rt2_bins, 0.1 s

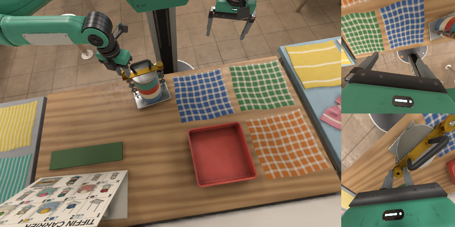R 403 -199 238, 0 1 -100, 42 91 0, 28. L 376 207 331, 0 -1 -100, -36 -93 1, 110. Base. Camera 816 -29 763, -36 -1 -93, 14 99 -6

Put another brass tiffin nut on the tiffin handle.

0 128 128 127 128 128 128 202 128 128 128 128 128 128 0 128 128 128
